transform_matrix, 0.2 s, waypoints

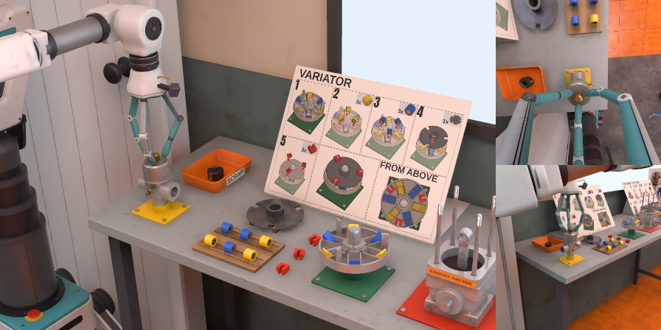R 493 81 144, 0 0 -100, -50 -87 0, 28, tips 0 -21 199, 18 10 199, -18 10 200. Camera 1702 -989 952, -58 66 -47, 77 64 -5
matrix: 0.866 -0.499 -0.003 0.493 -0.499 -0.866 -0.001 0.081 -0.002 0.002 -1.000 0.144; gripper: 0.028; thumb: 0.000 -0.021 0.199; index: 0.018 0.010 0.199; middle: -0.018 0.010 0.200

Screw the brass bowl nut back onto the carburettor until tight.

matrix: 0.853 -0.522 -0.004 0.493 -0.522 -0.853 0.000 0.081 -0.004 0.002 -1.000 0.144; gripper: 0.019; thumb: 0.000 -0.017 0.199; index: 0.014 0.008 0.199; middle: -0.013 0.007 0.200
